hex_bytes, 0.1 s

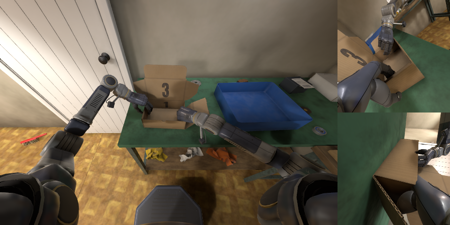R 88 519 433, 7 57 82, -100 0 9, 0, tips 14 38 124, 23 50 125, 5 50 125, -10 43 56, -22 41 51. L -139 505 431, 16 99 4, -99 15 6, 31, tips 15 -23 125, 24 -69 125, 7 -70 125, -9 -39 61, -22 -39 58. Base. Head 0 50. Camera 555, 0 76 65, 100 0 0

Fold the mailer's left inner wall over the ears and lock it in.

800800800800800800FF88008008008008008008008008008008008008008008007F97F97DC800800800ACE8008008008008008008008008008047FF81B800800800800800800800800
